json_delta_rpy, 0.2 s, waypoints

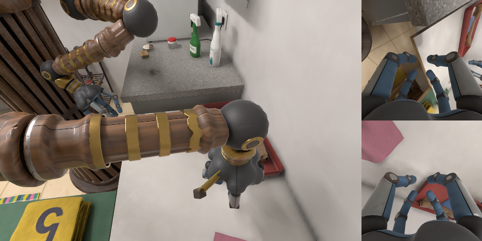R 883 -213 929, 9 11 -99, -22 97 9, 46, tips 0 -33 179, 32 0 179, 0 33 179, -33 0 179. L 337 -49 882, 67 6 -74, 47 74 48, 45, tips 0 33 179, 33 0 179, 0 -32 179, -32 0 179. Base. Camera 834 -444 1419, -26 62 -74, 94 33 -5

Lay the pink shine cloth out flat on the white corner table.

{"right": {"position": {"x": 2.7, "y": -26.6, "z": -5.5}, "rotation": {"roll": -1.2, "pitch": 0.7, "yaw": -8.0}, "grip": 0.25, "thumb": {"thumb_x": 0.0, "thumb_y": -0.7, "thumb_z": 0.0}, "index": {"index_x": 1.3, "index_y": 0.0, "index_z": 0.0}, "middle": {"middle_x": 0.0, "middle_y": 1.0, "middle_z": 0.0}, "ring": {"ring_x": -1.7, "ring_y": 0.0, "ring_z": 0.0}}, "left": {"position": {"x": 0.2, "y": 0.3, "z": 0.0}, "thumb": {"thumb_x": 0.0, "thumb_y": 0.2, "thumb_z": 0.1}, "index": {"index_x": 0.4, "index_y": -0.1, "index_z": 0.1}, "middle": {"middle_x": 0.0, "middle_y": -0.3, "middle_z": 0.1}, "ring": {"ring_x": -0.4, "ring_y": 0.0, "ring_z": 0.1}}, "base": {"forward": 0.1, "left": 0.1, "turn_left": 0.0}}
